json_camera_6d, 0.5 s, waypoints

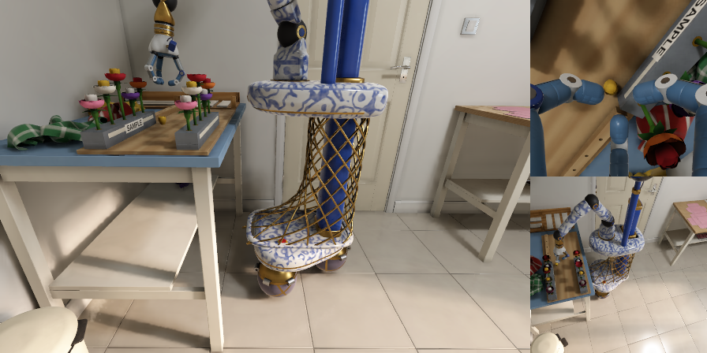R -342 -309 870, -14 94 30, -99 -10 -13, 30, tips 0 -23 133, 20 11 133, -19 12 133. Base. Camera 1015, 1 -92 -39
{"arm": {"position": [-0.342, -0.309, 0.870], "rotation": [0.097, 0.319, -0.943, -0.986, -0.099, -0.134], "gripper": 0.030, "thumb": [0.000, -0.023, 0.133], "index": [0.020, 0.011, 0.133], "middle": [-0.019, 0.012, 0.133]}, "base": [0.000, 0.000, 0.000]}

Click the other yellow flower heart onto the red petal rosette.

{"arm": {"position": [-0.384, -0.240, 0.954], "rotation": [0.013, 0.297, -0.955, -0.984, -0.165, -0.065], "gripper": 0.030, "thumb": [0.000, -0.022, 0.132], "index": [0.020, 0.011, 0.133], "middle": [-0.019, 0.012, 0.132]}, "base": [0.000, 0.000, 0.000]}
